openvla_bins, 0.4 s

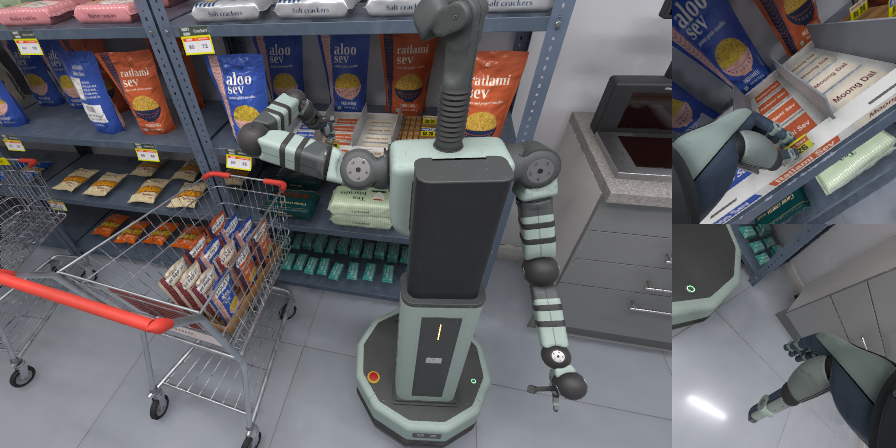R 654 505 1083, 19 85 49, 38 -53 76, 81, tips 13 -10 103, 18 89 104, 3 90 105, -11 90 102. L -15 -308 1351, 33 74 59, -22 67 -71, 0, tips 12 -33 104, 20 -44 106, 5 -44 105, -9 -37 46. Base. Camera 1631, -8 -74 -67

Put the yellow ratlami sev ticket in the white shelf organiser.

128 128 128 128 128 128 255 128 128 128 128 128 128 128 128 128 128 128 128 128 128 128 128 128 128 8 128 134 130 128 124 129 128 124 129 128 128 128 128 128 128
